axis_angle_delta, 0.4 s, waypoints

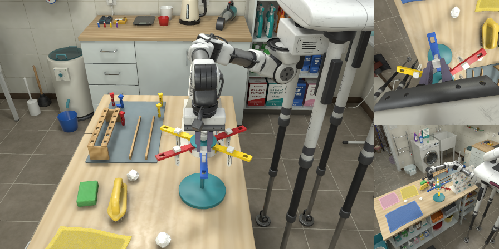R 597 466 1145, 0 0 -100, 100 -8 0, 19. Base. Camera 683 1214 1741, -4 -82 -57, -100 6 -1

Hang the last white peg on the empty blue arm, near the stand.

position: 0.1 0.0 -3.5; gripper: 0.0
base: 0.0 0.0 0.0
